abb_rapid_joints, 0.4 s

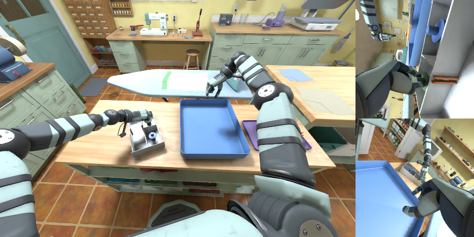R joints 112 31 32 33 6 -101 -102, 568 -313 1008, -17 12 -98, 0 99 13, 22, tips 12 15 104, 13 63 106, 5 37 63, -8 33 56. L joints 108 28 40 84 -13 -16 -111, 612 46 884, 50 -24 -83, 3 96 -26, 3, tips 17 -29 104, 19 -52 107, 5 -37 63, -8 -34 56. Torso joints 675. Base. Head -14 49. Camera 132 -20 1405, 63 -16 -76, -24 -97 0
T_ROB_R: MoveAbsJ [111.9,30.8,31.8,32.9,5.9,-100.8,-102.4], vmax, fine, tool0;
T_ROB_R: g_MoveTo 22.1;
T_ROB_R: Set_thumb [12.4,15.3,104.2];
T_ROB_R: Set_index [13.0,63.4,105.6];
T_ROB_R: Set_middle [4.9,36.5,62.6];
T_ROB_R: Set_ring [-8.3,33.4,55.5];
T_ROB_L: MoveAbsJ [107.7,27.5,40.3,84.2,-12.8,-15.6,-111.2], vmax, fine, tool0;
T_ROB_L: g_MoveTo 2.7;
T_ROB_L: Set_thumb [16.6,-28.8,104.4];
T_ROB_L: Set_index [19.1,-51.5,107.5];
T_ROB_L: Set_middle [5.0,-36.6,62.6];
T_ROB_L: Set_ring [-8.4,-34.2,55.5];
Set_torso [675.4];
Set_base [0.0,0.0,0.0];
Set_head [-14.0,49.1];

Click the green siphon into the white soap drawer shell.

T_ROB_R: MoveAbsJ [112.0,30.9,31.7,33.1,5.9,-100.7,-102.4], vmax, fine, tool0;
T_ROB_R: g_MoveTo 22.3;
T_ROB_R: Set_thumb [12.6,15.7,104.5];
T_ROB_R: Set_index [13.1,62.7,105.4];
T_ROB_R: Set_middle [4.9,36.5,62.2];
T_ROB_R: Set_ring [-8.3,33.3,55.5];
T_ROB_L: MoveAbsJ [108.1,27.6,40.3,84.3,-12.7,-15.8,-111.0], vmax, fine, tool0;
T_ROB_L: g_MoveTo 0.1;
T_ROB_L: Set_thumb [20.0,-37.7,101.7];
T_ROB_L: Set_index [17.7,-40.8,104.4];
T_ROB_L: Set_middle [4.9,-36.6,62.2];
T_ROB_L: Set_ring [-8.4,-34.0,55.3];
Set_base [0.1,0.1,0.0];
Set_head [-13.9,49.0];
